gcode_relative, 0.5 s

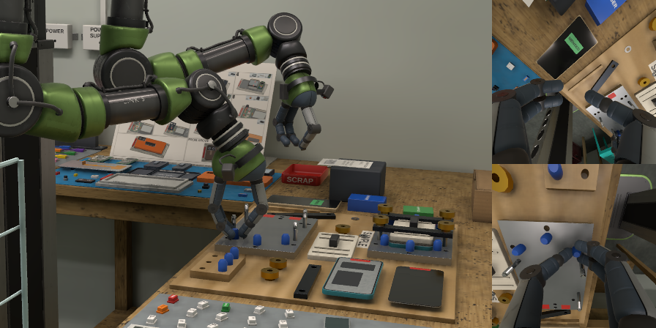R 328 31 38, 0 0 -100, -99 -12 0, 3, tips 0 -10 146, 12 9 147, -12 11 147. L 366 341 129, 0 0 -100, 68 -73 0, 28, tips 0 23 129, 12 -22 130, -12 -22 130. Base. Camera 669 -1224 411, -25 95 -20, 97 26 3

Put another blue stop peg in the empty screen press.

T1 G91 G1 X-0.2 Y0.3 Z4.2 A0.0 B0.0 C0.0 S17.7
T1 M100 (thumb) 0.0 -10.9 1.6
T1 M100 (index) 0.0 10.1 1.1
T1 M100 (middle) 0.0 8.1 1.1
T2 G91 G1 X0.0 Y0.0 Z0.0 A0.0 B0.0 C0.0 S28.8
